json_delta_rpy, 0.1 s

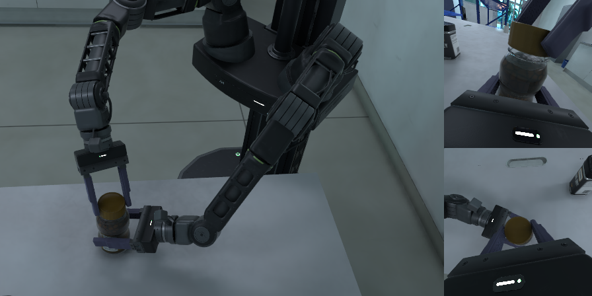R 718 -4 161, 25 47 -85, 87 -49 -1, 65. L 728 -26 59, 45 -85 -26, -88 -47 0, 75. Camera 1241 566 1166, -61 -35 -72, -59 80 11

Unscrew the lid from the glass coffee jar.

{"right": {"position": {"x": -0.3, "y": 0.1, "z": 0.1}, "rotation": {"roll": 0.1, "pitch": 0.3, "yaw": 3.5}, "grip": 0.68}, "left": {"position": {"x": 0.0, "y": 0.1, "z": 0.0}, "grip": 0.59}}
